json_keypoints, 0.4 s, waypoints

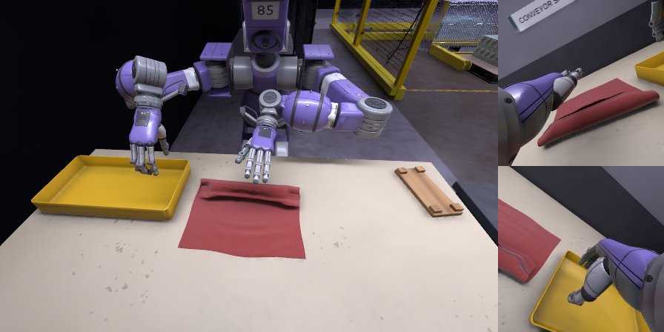R 557 -255 118, 0 0 -100, 100 -2 0, 66, tips 15 6 125, 21 87 126, 4 87 125, -13 88 122. L 526 -9 62, 44 -16 -89, -90 -6 -43, 30, tips 56 -103 75, 27 -143 97, 4 -153 102, -18 -144 98. Base. Camera 997 48 507, -75 -10 -66, -12 99 -2
{"right": {"points": [557.6, -255.0, 237.9, 514.4, -254.4, 118.0, 600.5, -255.7, 117.9], "thumb": [14.9, 6.0, 124.6], "index": [21.1, 87.4, 125.7], "middle": [3.7, 87.0, 125.2], "ring": [-12.7, 87.6, 121.7]}, "left": {"points": [473.5, 10.6, 168.7, 503.4, -10.3, 51.7, 548.1, -7.3, 73.2], "thumb": [55.7, -103.4, 74.6], "index": [26.7, -143.0, 96.5], "middle": [4.3, -153.3, 102.4], "ring": [-18.0, -144.5, 97.9]}, "base": [0.0, 0.0, 0.000]}

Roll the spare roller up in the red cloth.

{"right": {"points": [557.8, -254.9, 237.8, 514.7, -254.3, 117.9, 600.5, -255.6, 117.7], "thumb": [15.0, 6.1, 124.6], "index": [21.1, 86.8, 125.7], "middle": [3.7, 87.2, 125.3], "ring": [-12.6, 87.8, 121.7]}, "left": {"points": [476.8, 13.3, 94.1, 506.7, -7.8, -22.8, 551.0, -5.1, -1.6], "thumb": [55.3, -103.5, 74.5], "index": [26.8, -143.1, 96.3], "middle": [4.4, -153.4, 102.2], "ring": [-18.1, -144.6, 97.9]}, "base": [0.1, 0.0, 0.000]}
